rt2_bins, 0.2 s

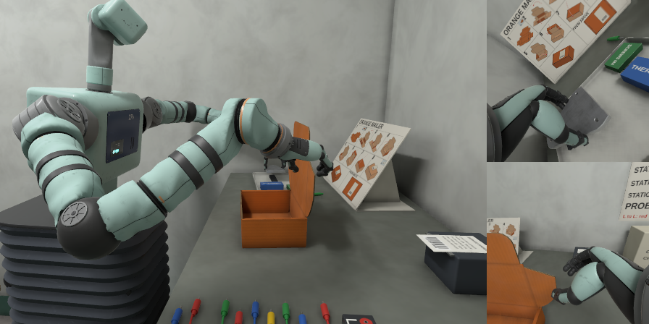R 592 -182 216, 11 73 -68, 99 -12 3, 35, tips 13 15 104, 17 63 105, 3 63 105. L 508 515 59, 0 0 -100, -99 -16 0, 60, tips 12 -4 105, 18 -78 107, 3 -75 105. Base. Camera 537 -852 368, -12 97 -20, 99 12 0

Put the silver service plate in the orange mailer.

0 128 128 128 128 128 128 141 128 128 128 128 128 128 128 128 128 127 126 131 126 127 126 112 128 128 128 128 128 128 128 128 128 128 128 128
